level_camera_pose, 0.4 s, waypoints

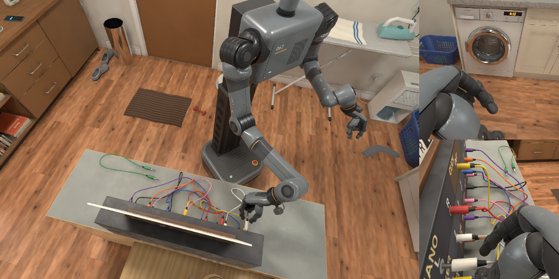R 192 902 202, -15 83 -53, -79 22 57, 6, tips 17 31 123, 25 62 125, 6 44 74, -13 40 66. L 727 869 579, -1 83 -56, -97 -14 -19, 12, tips 17 -27 123, 25 -66 125, 6 -44 75, -13 -40 67. Base. Camera 1076, 4 85 52, 100 -5 0
R548726300485583447421522557006t500500500i500500500m500500500r500500500 L682717395499583444403486481012t500500500i500500500m500500500r500500500 B500500500

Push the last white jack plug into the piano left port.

R548726301485583447420522556006m500501499 Lt500501500m500500499
